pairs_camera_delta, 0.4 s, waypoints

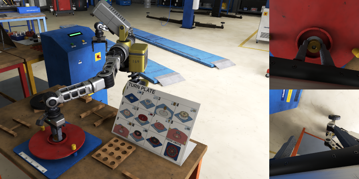R -307 -348 2038, -2 89 45, 100 -1 6, 104. L -385 232 1145, -1 89 45, -78 -29 56, 33. Base. Camera 793, 1 -89 -45

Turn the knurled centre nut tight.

R: position x=+0 y=+0 z=+0 | L: position x=-1 y=+0 z=+0 rotation rx=+0.0 ry=+0.9 rz=+0.5 grip=+25 | base forward=+0 left=+0 turn_left=+0.0
